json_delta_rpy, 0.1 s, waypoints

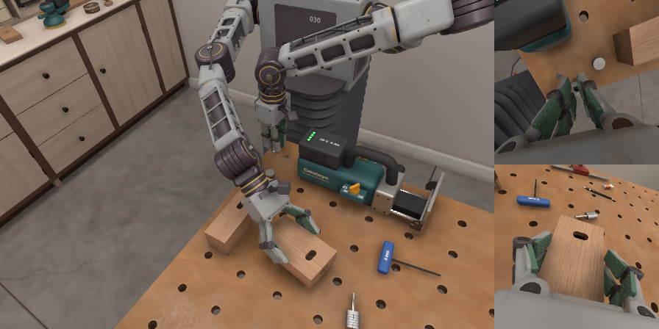R 716 298 60, 19 75 -64, 97 -22 3, 90. L 470 100 88, 1 0 -100, 100 -7 1, 13. Camera 1087 494 741, -55 -45 -71, -55 83 -9

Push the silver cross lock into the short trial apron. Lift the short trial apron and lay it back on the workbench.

{"right": {"position": {"x": -21.2, "y": -4.5, "z": 49.1}, "rotation": {"roll": 0.1, "pitch": -0.3, "yaw": 0.2}, "grip": 0.72}, "left": {"position": {"x": 9.7, "y": 24.3, "z": 77.5}, "rotation": {"roll": -0.2, "pitch": -0.6, "yaw": -7.2}, "grip": 0.00}}
